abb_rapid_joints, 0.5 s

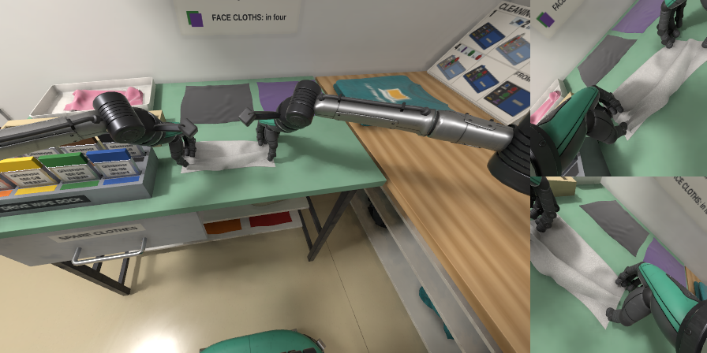R joints 93 44 -92 99 54 -57 57, 602 -107 817, -1 6 -100, 99 17 0, 53, tips 15 14 124, 21 79 125, 4 83 126, -13 80 122, -28 82 109. L joints 96 46 -96 101 58 -52 51, 593 106 816, -1 -4 -100, -96 29 0, 22, tips 15 -32 123, 21 -67 125, 4 -72 124, -13 -67 122, -27 -69 109. Torso joints 179. Base. Head -10 38. Camera 173 -15 1218, 63 -14 -76, -17 -98 4
T_ROB_R: MoveAbsJ [93.1,44.0,-91.7,99.3,54.0,-57.3,57.2], vmax, fine, tool0;
T_ROB_R: g_MoveTo 52.6;
T_ROB_R: Set_thumb [15.4,13.6,123.9];
T_ROB_R: Set_index [20.9,79.5,125.2];
T_ROB_R: Set_middle [4.1,83.0,125.7];
T_ROB_R: Set_ring [-12.7,79.8,121.6];
T_ROB_R: Set_little [-28.0,81.9,109.5];
T_ROB_L: MoveAbsJ [96.1,45.8,-95.8,100.8,57.5,-52.3,50.9], vmax, fine, tool0;
T_ROB_L: g_MoveTo 22.3;
T_ROB_L: Set_thumb [15.5,-31.8,122.7];
T_ROB_L: Set_index [20.9,-66.6,124.6];
T_ROB_L: Set_middle [4.3,-71.6,124.5];
T_ROB_L: Set_ring [-12.9,-66.8,121.8];
T_ROB_L: Set_little [-27.4,-69.0,109.3];
Set_torso [178.6];
Set_base [0.0,0.0,0.0];
Set_head [-10.0,38.1];

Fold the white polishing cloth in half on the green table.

T_ROB_R: MoveAbsJ [92.5,46.5,-91.2,103.1,47.3,-54.5,60.2], vmax, fine, tool0;
T_ROB_R: g_MoveTo 51.0;
T_ROB_R: Set_thumb [15.2,13.3,123.9];
T_ROB_R: Set_index [20.8,79.9,125.3];
T_ROB_R: Set_middle [4.0,80.5,126.5];
T_ROB_R: Set_ring [-12.7,79.3,121.6];
T_ROB_R: Set_little [-28.0,81.3,109.4];
T_ROB_L: MoveAbsJ [97.0,45.7,-95.0,100.7,59.1,-53.4,49.9], vmax, fine, tool0;
T_ROB_L: g_MoveTo 25.0;
T_ROB_L: Set_thumb [15.4,-28.3,123.6];
T_ROB_L: Set_index [20.9,-66.5,125.0];
T_ROB_L: Set_middle [4.3,-69.4,124.7];
T_ROB_L: Set_ring [-12.9,-64.0,121.8];
T_ROB_L: Set_little [-27.4,-67.1,109.3];
Set_base [-0.2,-0.2,0.0];
Set_head [-10.1,38.1];
